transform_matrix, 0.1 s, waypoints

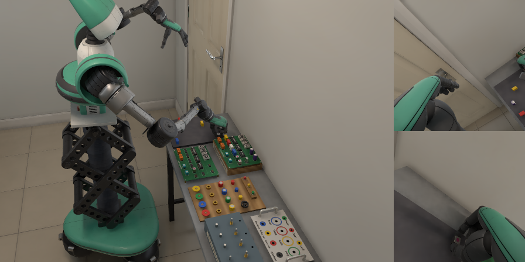R 563 -79 17, 6 1 -100, 100 -1 6, 4, tips 15 32 124, 16 59 126, 7 43 74, -10 40 66, -21 39 60. L 400 201 390, 0 0 -100, -100 0 0, 96, tips 15 12 123, 21 -106 124, 4 -106 125, -13 -107 122, -28 -104 102. Base. Camera 30 -1479 1119, 23 77 -59, 96 -27 2
right matrix: 0.012 0.998 0.061 0.563 1.000 -0.013 0.009 -0.079 0.010 0.061 -0.998 0.017; gripper: 0.004; thumb: 0.015 0.032 0.124; index: 0.016 0.059 0.126; middle: 0.007 0.043 0.074; ring: -0.010 0.040 0.066; little: -0.021 0.039 0.060
left matrix: 0.000 -1.000 -0.001 0.400 -1.000 0.000 0.000 0.201 0.000 0.001 -1.000 0.390; gripper: 0.096; thumb: 0.015 0.012 0.123; index: 0.021 -0.106 0.124; middle: 0.004 -0.106 0.125; ring: -0.013 -0.107 0.122; little: -0.028 -0.104 0.102
base: 0.000 0.000 0.000

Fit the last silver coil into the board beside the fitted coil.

right matrix: 0.004 0.998 0.059 0.563 1.000 -0.004 0.002 -0.079 0.002 0.059 -0.998 0.019; gripper: 0.000; thumb: 0.017 0.043 0.121; index: 0.018 0.048 0.122; middle: 0.007 0.043 0.072; ring: -0.010 0.040 0.063; little: -0.020 0.039 0.057
